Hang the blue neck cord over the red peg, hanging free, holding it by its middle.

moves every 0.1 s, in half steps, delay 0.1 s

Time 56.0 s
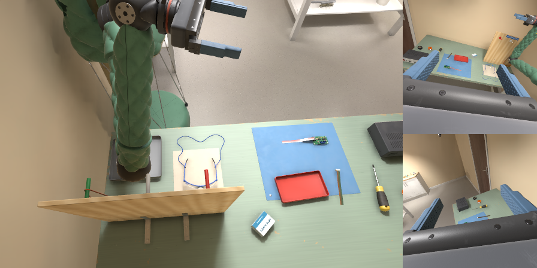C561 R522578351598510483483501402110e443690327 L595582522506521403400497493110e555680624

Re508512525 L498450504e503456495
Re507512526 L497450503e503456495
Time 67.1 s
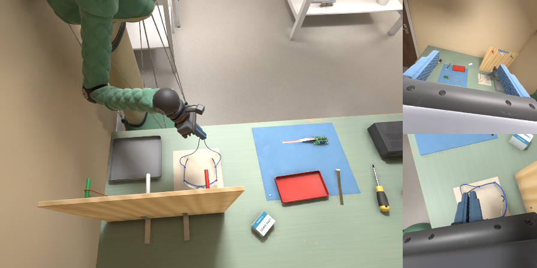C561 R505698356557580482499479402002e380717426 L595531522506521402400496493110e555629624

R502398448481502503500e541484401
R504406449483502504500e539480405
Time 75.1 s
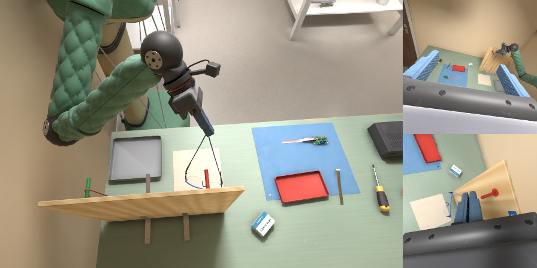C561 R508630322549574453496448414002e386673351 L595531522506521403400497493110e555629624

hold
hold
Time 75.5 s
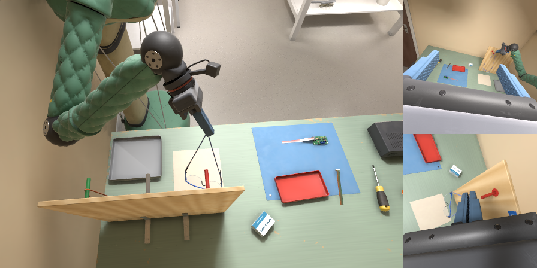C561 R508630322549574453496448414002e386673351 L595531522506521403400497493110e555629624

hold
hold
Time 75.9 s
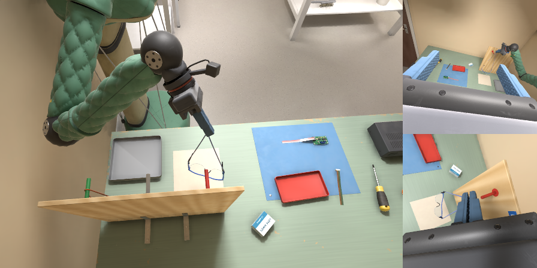C561 R508630322549574453496448414002e386673351 L595531522506521403400497493110e555629624

hold
hold
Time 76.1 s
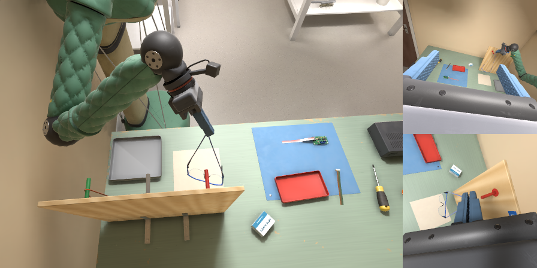C561 R508630322549574453496448414002e386673351 L595531522506521403400497493110e555629624

hold
hold
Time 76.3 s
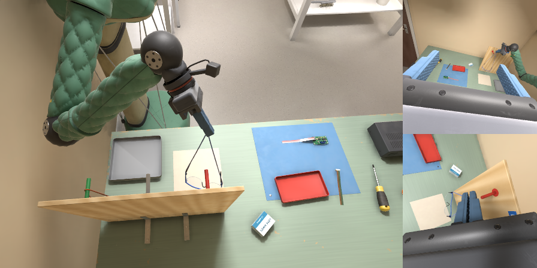C561 R508630322549574453496448414002e386673351 L595531522506521403400497493110e555629624

hold
hold
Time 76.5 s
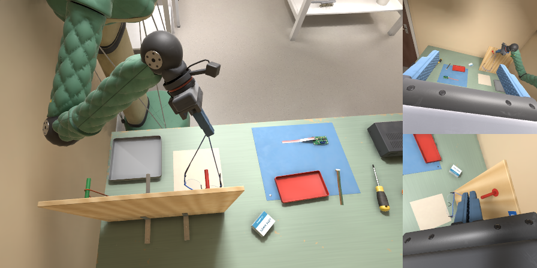C561 R508630322549574453496448414002e386673351 L595531522506521403400497493110e555629624

hold
hold
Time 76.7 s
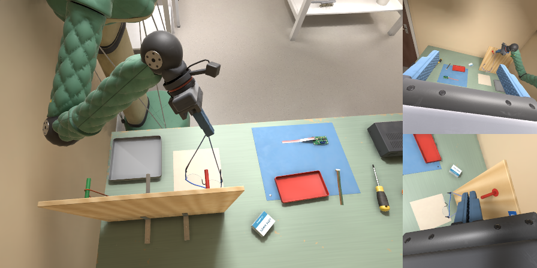C561 R508630322549574453496448414002e386673351 L595531522506521403400497493110e555629624

hold
hold
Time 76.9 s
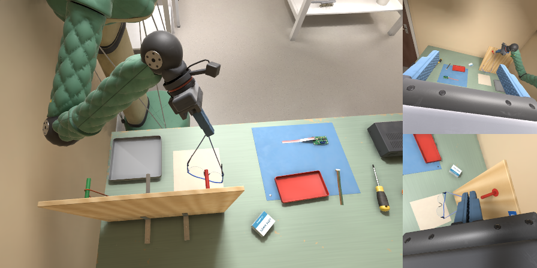C561 R508630322549574453496448414002e386673351 L595531522506521403400497493110e555629624

hold
hold
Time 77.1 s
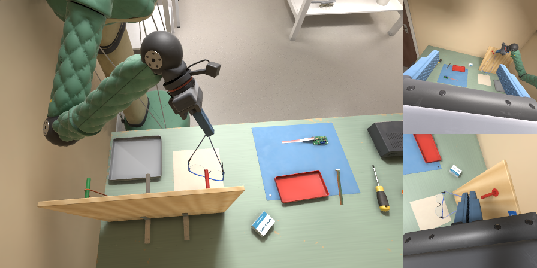C561 R508630322549574453496448414002e386673351 L595531522506521403400497493110e555629624

hold
hold
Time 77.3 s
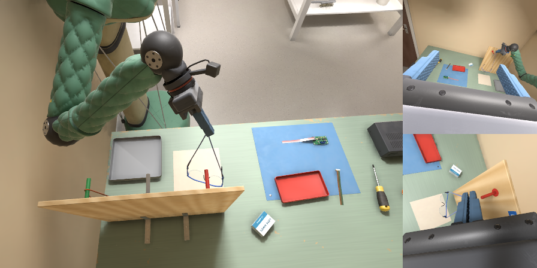C561 R508630322549574453496448414002e386673351 L595531522506521403400497493110e555629624

hold
hold
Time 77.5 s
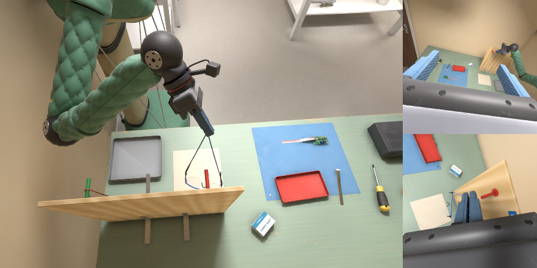C561 R508630322549574453496448414002e386673351 L595531522506521403400497493110e555629624

hold
hold
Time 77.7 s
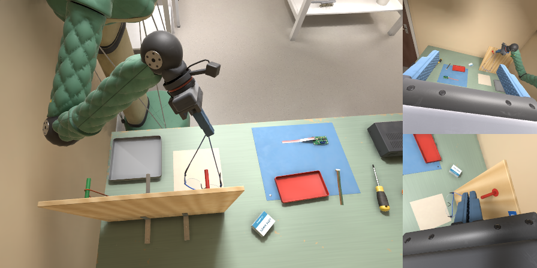C561 R508630322549574453496448414002e386673351 L595531522506521403400497493110e555629624

hold
hold
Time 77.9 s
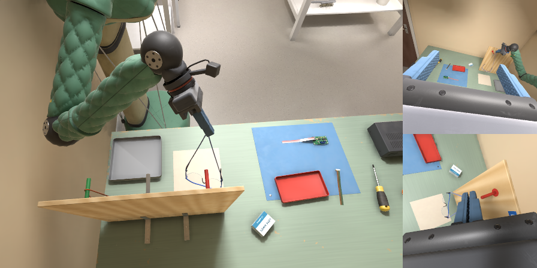C561 R508630322549574453496448414002e386673351 L595531522506521403400497493110e555629624

hold
hold
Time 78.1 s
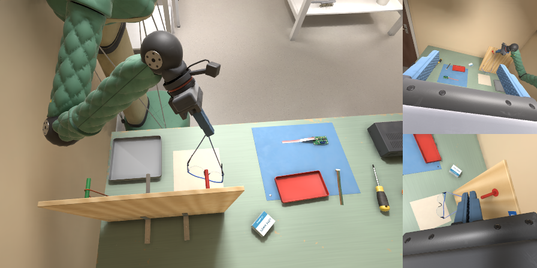C561 R508630322549574453496448414002e386673351 L595531522506521403400497493110e555629624

hold
hold
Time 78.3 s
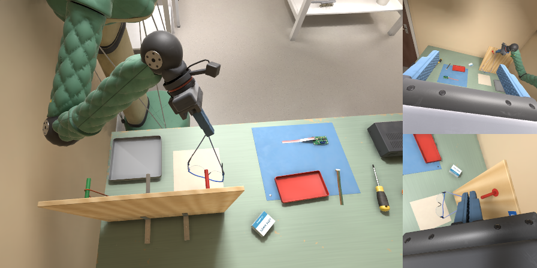C561 R508630322549574453496448414002e386673351 L595531522506521403400497493110e555629624

hold
hold
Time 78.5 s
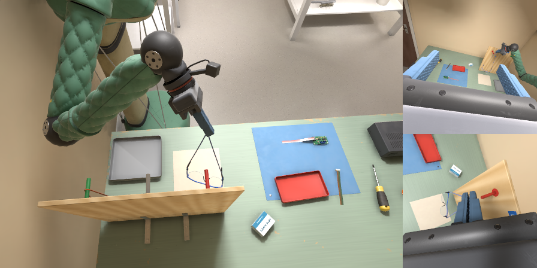C561 R508630322549574453496448414002e386673351 L595531522506521403400497493110e555629624

hold
hold
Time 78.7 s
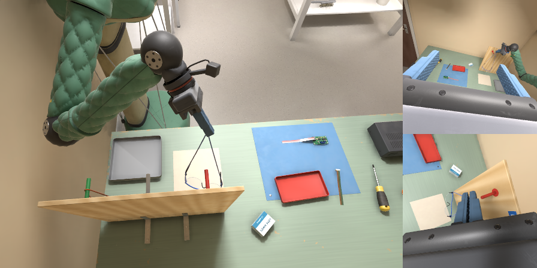C561 R508630322549574453496448414002e386673351 L595531522506521403400497493110e555629624

hold
hold
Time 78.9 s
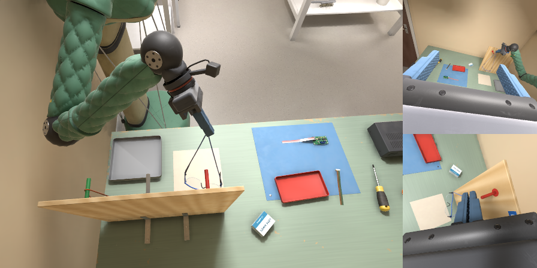C561 R508630322549574453496448414002e386673351 L595531522506521403400497493110e555629624

hold
hold
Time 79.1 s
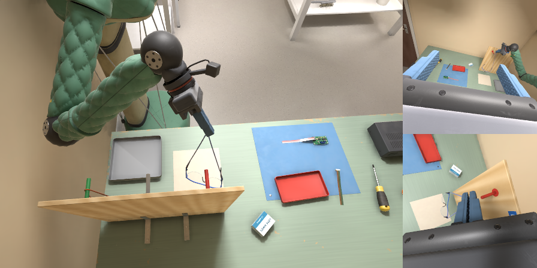C561 R508630322549574453496448414002e386673351 L595531522506521403400497493110e555629624

hold
R497496500
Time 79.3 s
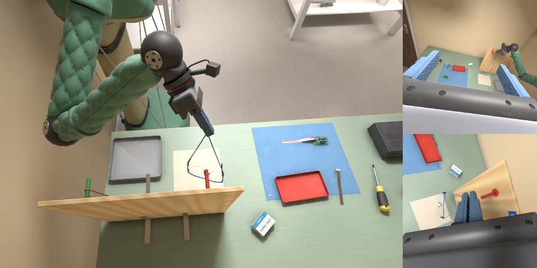C561 R508630322549574453496448414002e386673351 L595531522506521403400497493110e555629624

R496496493
R497496481
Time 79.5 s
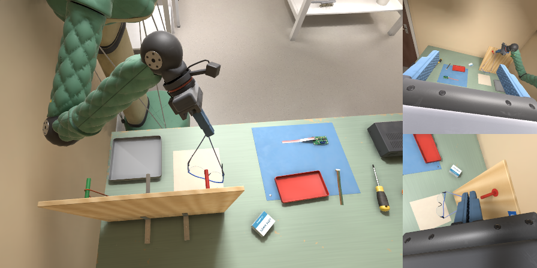C561 R508630322549574453496448414002e386673351 L595531522506521403400497493110e555629624

R496496471
R497496460
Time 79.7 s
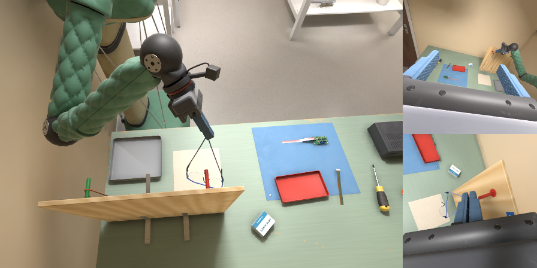C561 R507630319549574454496449414002e386673350 L595531522506521403400497493110e555629624

R498496452499500498500
R498496446
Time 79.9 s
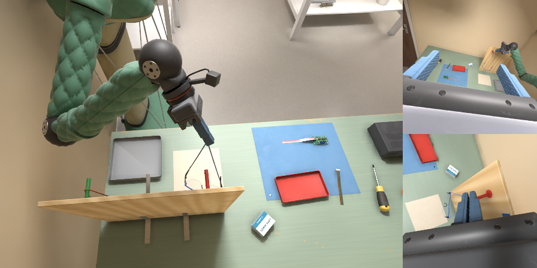C561 R507630315549574454496449414002e386672350 L595531522506521403400497493110e555629624

R500498445
R499504448
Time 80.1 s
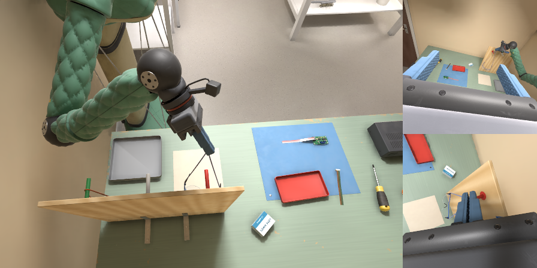C561 R508630308549573453496448414002e386672350 L595531522506521403400497493110e555629624

R501514452
R499530469
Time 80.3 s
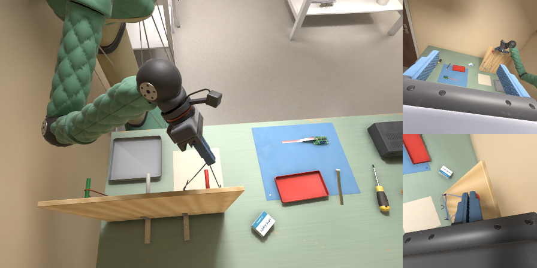C561 R508631302549573453496448414002e386671349 L595531522506521403400497493110e555629624

R498540486
R499540498
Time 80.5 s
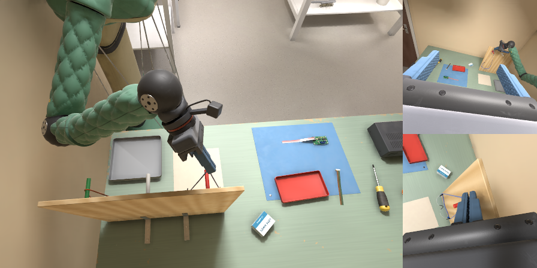C561 R508636299549574454496449414002e385672350 L595531522506521403400497493110e555629624

R500530503
R504526505
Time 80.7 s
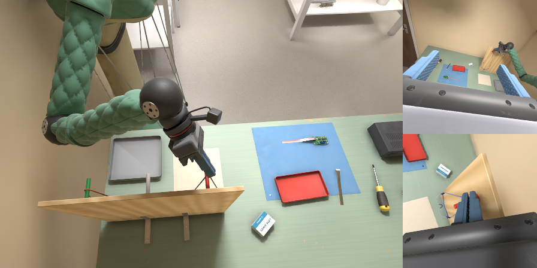C561 R508640299549573453496448415002e384674352 L595531522506521403400497493110e555629624

R508520503
R508512503
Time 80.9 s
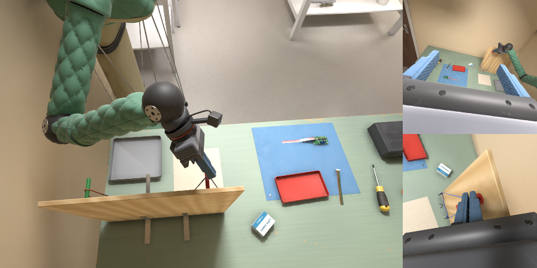C561 R509643299549573453496448415002e383675354 L595531522506521403400497493110e555629624

R504508502
hold
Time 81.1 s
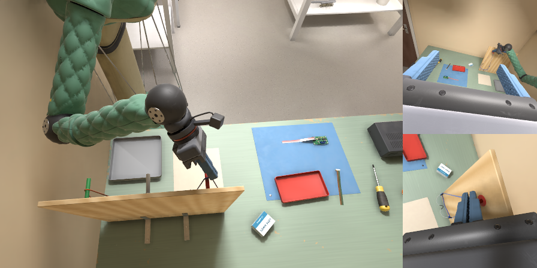C561 R510644299549573453496448415002e383676354 L595531522506521403400496493110e555629624

hold
hold
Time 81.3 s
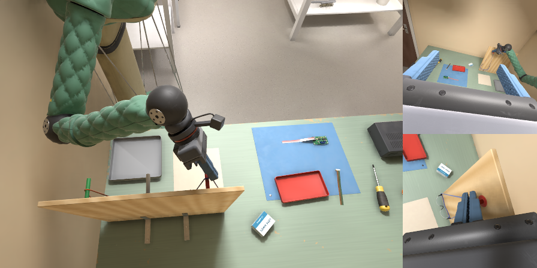C561 R510645299549573453496448415002e383676354 L595531522506521403400496493110e555629624

hold
hold
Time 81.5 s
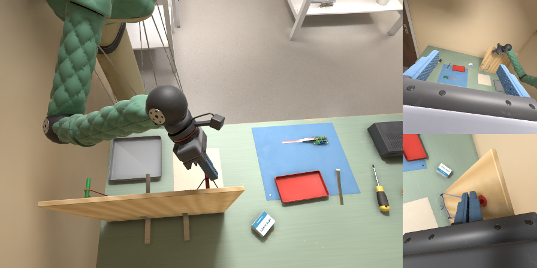C561 R510645299549573453496448415002e383676354 L595531522506521403400497493110e555629624

hold
R500496503502500499520
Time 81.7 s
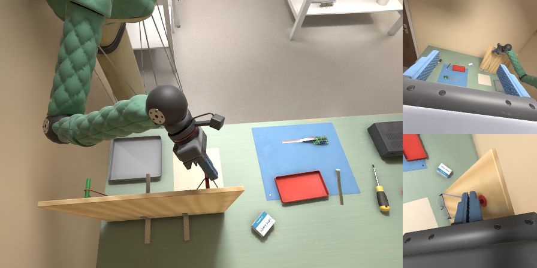C561 R510645299549573453496448415002e383676354 L595531522506521403400497493110e555629624

hold
hold
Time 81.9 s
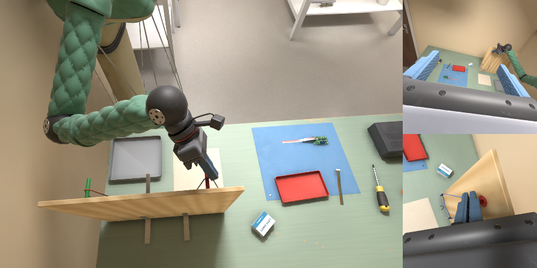C561 R511645299550573454496449414010e383676354 L595531522506521403400497493110e555629624

hold
R495494504
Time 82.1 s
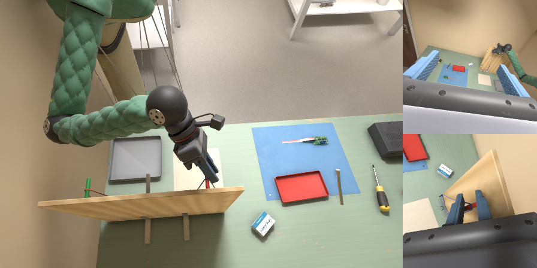C561 R511645299550573454496449414022e383676354 L595531522506521403400497493110e555629624

R494488505
R492478509
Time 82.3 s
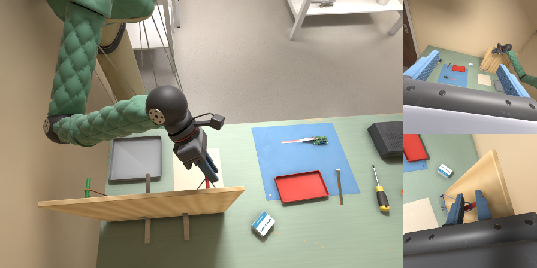C561 R510644299550573454496449414022e383676354 L595531522506521403400497493110e555629624

R487462522
R477452538
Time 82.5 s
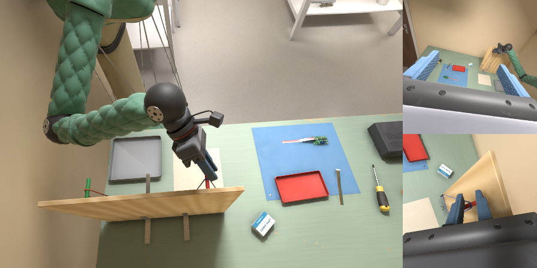C561 R510642300550573454496449414022e383675354 L595531522506521403400497493110e555629624

R466446559
R461446577
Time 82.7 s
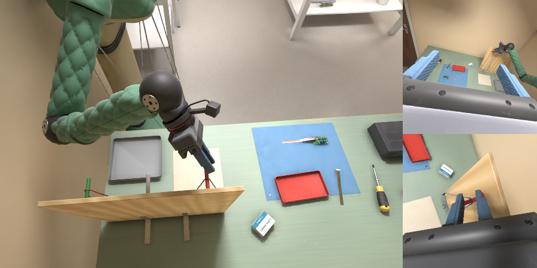C561 R507637305550573454496449414022e383675353 L595531522506521403400496493110e555629624

R457446585
R457448585e485478489
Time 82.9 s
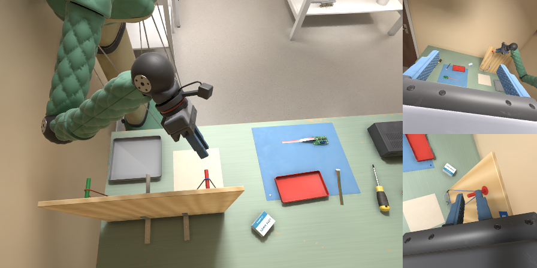C561 R503632313550573454496449414022e382675354 L595531522506521403400497493110e555629624

R462456573e472460480
R469462559e465448475
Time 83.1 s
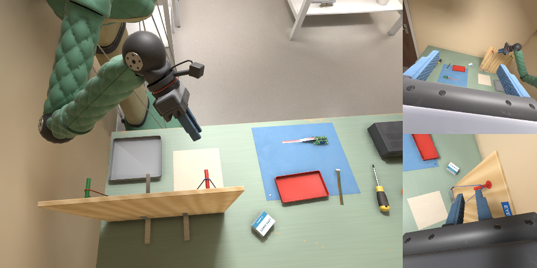C561 R499627321550573453495448414022e381674354 L595531522506521402400496493110e555629624

R477474541e473454478
R487482527e481462482
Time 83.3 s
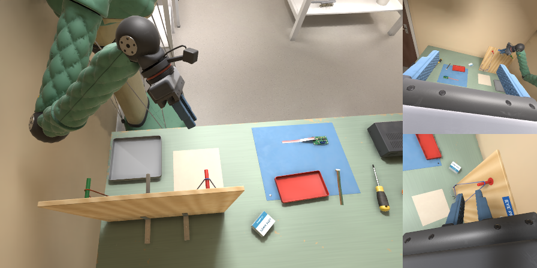C561 R496623327550573453496449414022e376669352 L595531522506521403400497493110e555629624

R493492514e494476487
R497494505
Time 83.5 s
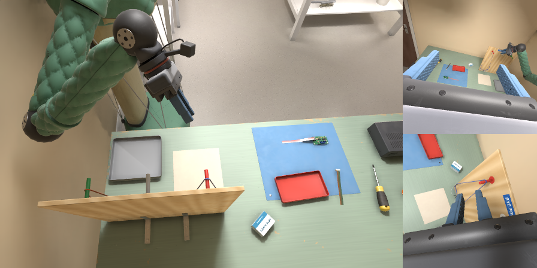C561 R495622329550573454496449414022e374666351 L594531522506521403400497493110e555629624

hold
hold
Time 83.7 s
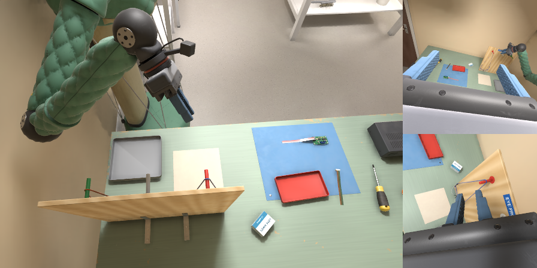C561 R495622329550573454496449414022e373665350 L595531522506521403400496493110e555629624

hold
hold
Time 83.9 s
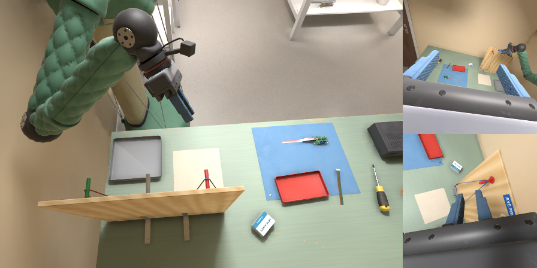C561 R495622329550573454496449414022e373665350 L595531522506521403400496493110e555629624

hold
hold
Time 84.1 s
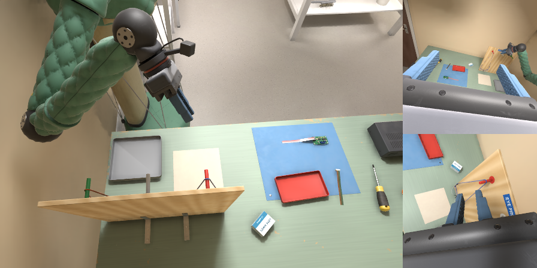C561 R495622329550573454496449414022e373665350 L595531522506521403400497493110e555629624

hold
hold
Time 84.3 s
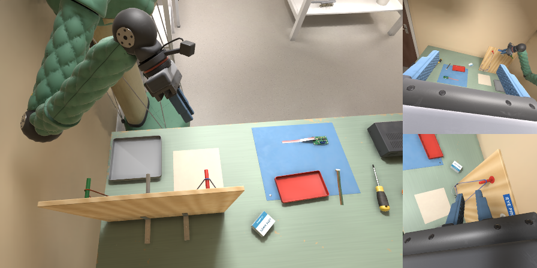C561 R495622329550573454496449414022e373665350 L595531522506521403400497493110e555629624

done
